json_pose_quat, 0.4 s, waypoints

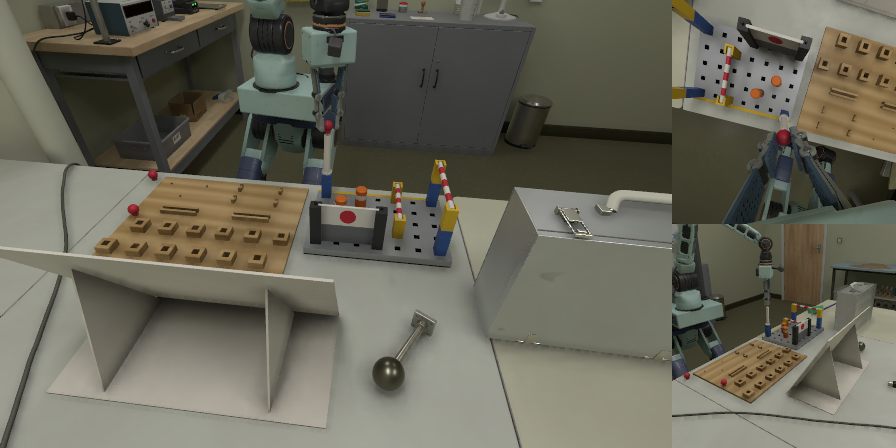R 368 269 226, 0 0 -100, 63 -78 0, 22. Base. Camera 1093 473 533, -76 -18 -63, -26 97 3
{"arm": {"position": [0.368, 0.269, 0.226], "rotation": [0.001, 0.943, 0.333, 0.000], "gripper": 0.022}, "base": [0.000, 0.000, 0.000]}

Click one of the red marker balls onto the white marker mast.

{"arm": {"position": [0.368, 0.269, 0.215], "rotation": [0.002, 0.943, 0.333, 0.000], "gripper": 0.013}}
